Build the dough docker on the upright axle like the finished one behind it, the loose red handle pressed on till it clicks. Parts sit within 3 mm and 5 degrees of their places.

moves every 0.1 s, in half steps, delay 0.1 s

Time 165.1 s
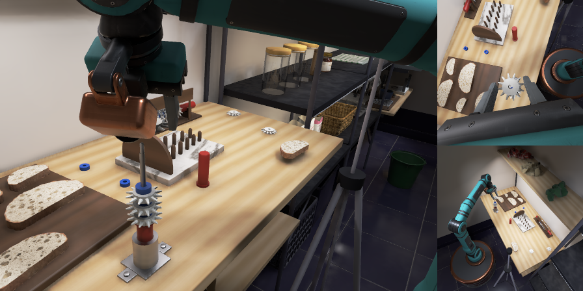C525 R477543369505588547599500490055

hold
hold
hold
hold
hold
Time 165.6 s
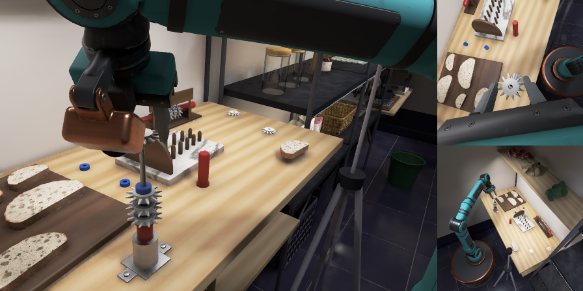C525 R475545366505588547600500490055

R504498502
R504498504
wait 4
R504502502
R504508502
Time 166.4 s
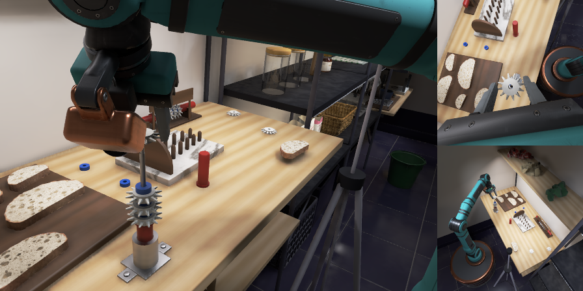C525 R475545366505588547600500490055

R504510500
R502510500
R502510500
R502512502
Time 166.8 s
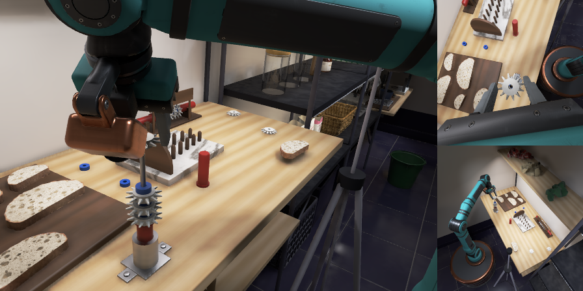C525 R476547366505588547600500490055

R502510502
R502510502
R502510500
R504510500
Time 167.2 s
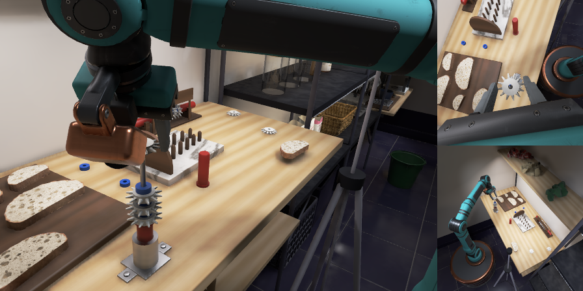C525 R475549366505588547600500490055

R504506500
hold
hold
hold
R502518502
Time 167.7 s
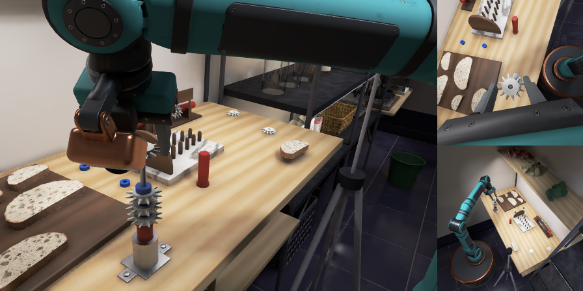C525 R476551366505588547600500490055

R502540502
R502558502
R502560500
R502548500
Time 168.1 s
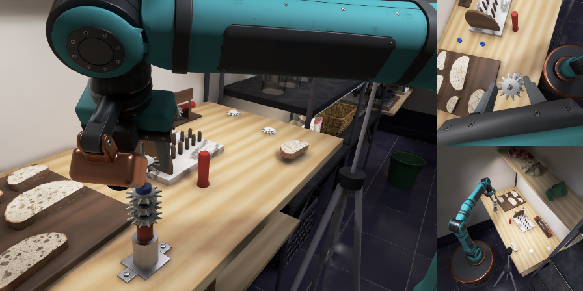C525 R476558366505588547599500490055

R504534500
R504516500
R504506500500500500515
hold
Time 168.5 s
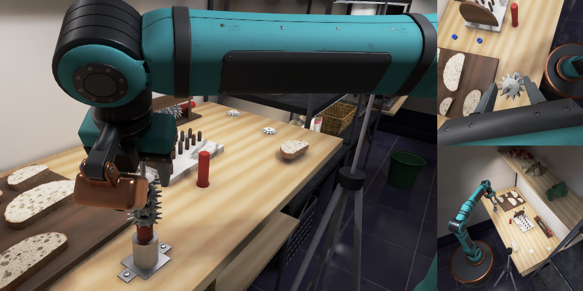C525 R476564366505588547600500490055

hold
hold
R502496502
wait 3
R500480478
R494462456498500500472
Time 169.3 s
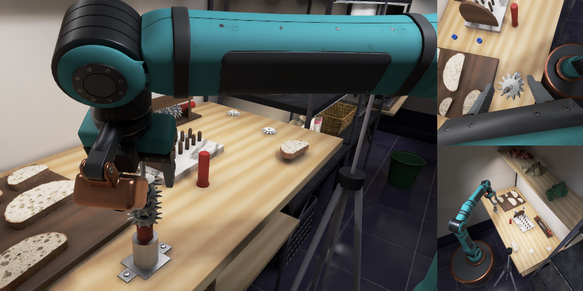C525 R476563365505588547599500490070

R474446444496502502500
R449450457494504501500
R423474496490506501500
R408504540488508501500
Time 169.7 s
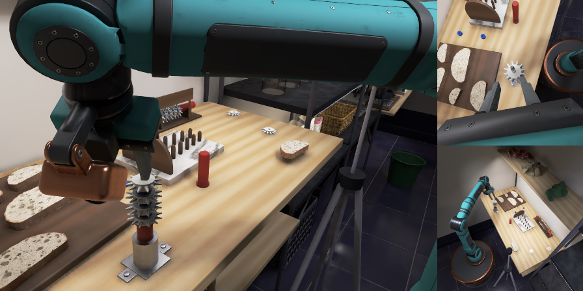C525 R468555358505590544599500488042

R409526579484508502500
R422534601484508504500
R444536615484508504500
R461536624485508504500
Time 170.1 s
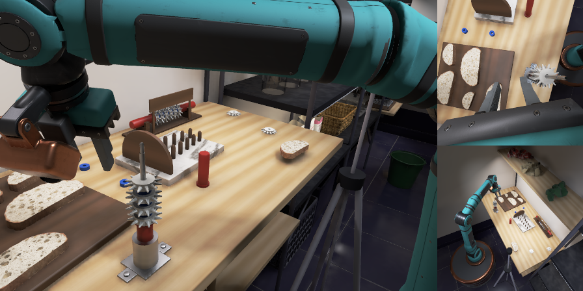C525 R453561373506593535599500483042

R478538630485508505500
R487536630485508505500
R497536631487508505500
R503538630486508503500
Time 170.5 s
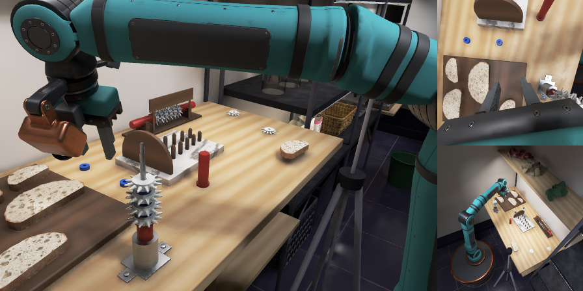C525 R450567392506596526598500479042

R506546628488508503500
R508558621488508503500
R510576605493506504500
R510590586495504503500
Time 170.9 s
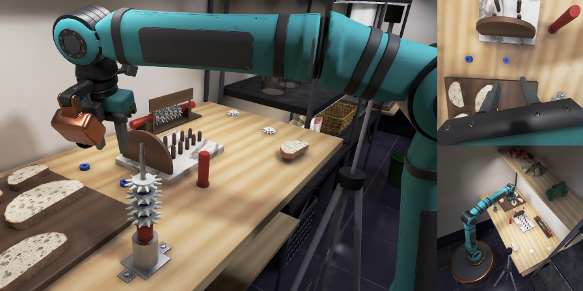C525 R450576414505598518597500474042

R510588559
R510572537
R507542517500500500500
R506518507
